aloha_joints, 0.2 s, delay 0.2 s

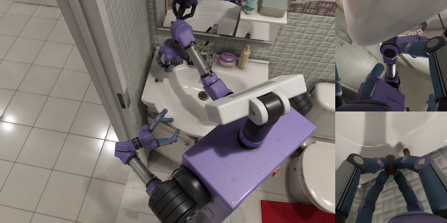R joints 31 1 97 74 -151 15, 655 -223 974, 23 16 -96, 57 78 26, 22, tips 0 -22 179, 21 0 179, 0 19 178, -20 -1 179. L joints -2 -5 86 -139 133 -46, 387 -37 903, -26 -96 10, 96 -27 -12, 50, tips 0 35 179, 142 0 161, 0 -35 179, -146 0 158. Camera -78 351 2085, 40 -31 -86, -64 -77 -3
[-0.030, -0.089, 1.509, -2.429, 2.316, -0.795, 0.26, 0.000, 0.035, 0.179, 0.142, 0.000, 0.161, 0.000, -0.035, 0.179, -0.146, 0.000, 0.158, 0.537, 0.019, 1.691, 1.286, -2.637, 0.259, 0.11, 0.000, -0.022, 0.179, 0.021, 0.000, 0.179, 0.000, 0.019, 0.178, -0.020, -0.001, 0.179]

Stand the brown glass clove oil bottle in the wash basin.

[-0.030, -0.089, 1.509, -2.429, 2.317, -0.795, 0.26, 0.000, 0.035, 0.179, 0.145, 0.000, 0.158, 0.000, -0.035, 0.179, -0.146, 0.000, 0.158, 0.669, 0.015, 1.414, 1.053, -2.531, 0.321, 0.03, 0.000, -0.011, 0.173, 0.006, -0.001, 0.171, 0.000, 0.007, 0.172, -0.006, -0.001, 0.171]
